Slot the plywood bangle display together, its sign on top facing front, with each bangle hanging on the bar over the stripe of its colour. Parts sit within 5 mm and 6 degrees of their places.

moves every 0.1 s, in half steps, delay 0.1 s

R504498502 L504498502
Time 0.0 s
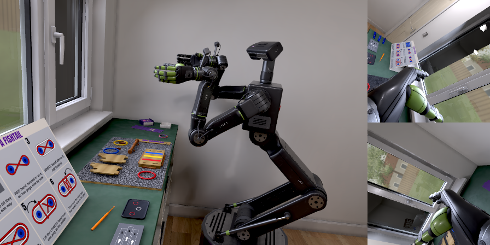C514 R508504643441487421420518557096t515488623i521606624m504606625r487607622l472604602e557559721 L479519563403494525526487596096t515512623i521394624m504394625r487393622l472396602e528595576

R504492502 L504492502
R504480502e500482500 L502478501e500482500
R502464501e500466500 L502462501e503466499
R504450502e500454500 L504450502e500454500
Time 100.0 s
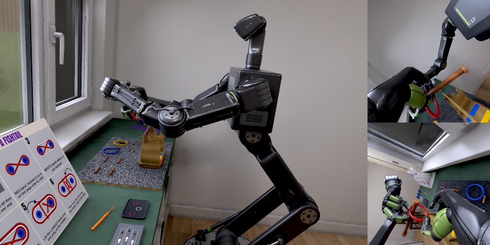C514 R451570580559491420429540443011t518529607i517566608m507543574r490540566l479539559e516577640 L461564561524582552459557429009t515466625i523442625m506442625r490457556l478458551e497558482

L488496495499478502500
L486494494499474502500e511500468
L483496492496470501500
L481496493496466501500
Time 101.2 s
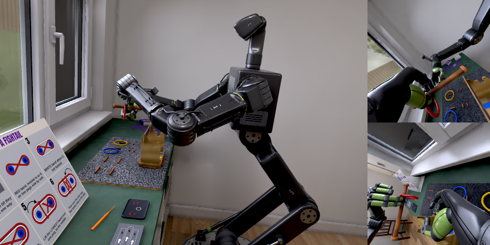C514 R448579585545514412418546466011t518529607i517566608m507543574r490540566l479539559e523578650 L448564558486587547515549414009t515466625i523442625m506442625r490457556l478458551e506556463

R494538529537526512500 L482496497498464499500
R495538526539524512500e524490539 L485496498498466499500
R495536526539524512500 L485496498497466497500
R495536526537524512500 L485496498497466497500
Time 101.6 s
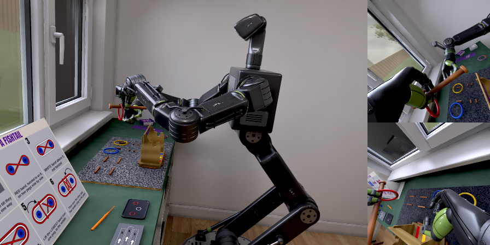C514 R446589592525543413410543495011t518529607i517566608m507543574r490540566l479539559e529576659 L443564557476589540538546420009t515466625i523442625m506442625r490457556l478458551e506552460

R497538524537526512500 L485496498497464497500
R497540524536526510500 L485498498497464497500
R495538524534524511500 L485498498497466497500
R495538524537524512500 L485498498497466497500
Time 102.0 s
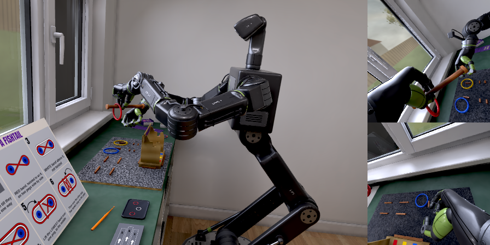C514 R444598598505566425409533523011t518529607i517566608m507543574r490540566l479539559e532576662 L439564556469590530559543432009t515466625i523442625m506442625r490457556l478458551e504552462

R497540524539524512500 L485496500497464497500
R496540522537524512500 L485496500496464495500e484500530
R493540521537526512500 L484498501496464495500e481496535
R493540521537526512500 L484498501497464497500e481496537
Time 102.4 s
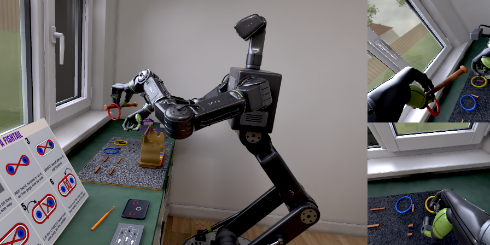C514 R442608604487583446413516546011t518529607i517566608m507543574r490540566l479539559e534578661 L435564556465592519576540449009t515466625i523442625m506442625r490457556l478458551e501552469

R496530516530520510500 L484498501499464496500
R497518511521512507500 L485496500499464496500
R500508506509506504500 L485498500499466496500
L488496501499470496500
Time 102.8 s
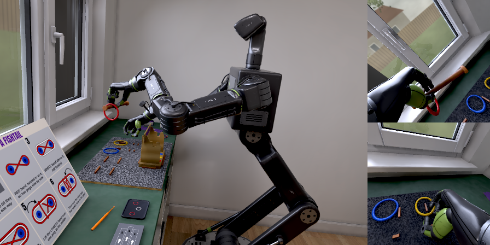C514 R440614608476590465419501559011t518529607i517566608m507543574r490540566l479539559e533581657 L431564556464593509587537468009t515466625i523442625m506442625r490457556l478458551e498552475

R502498499 L490498501499474496500
L492498500499478496500
L494498500499484498500
L496498499500490500500
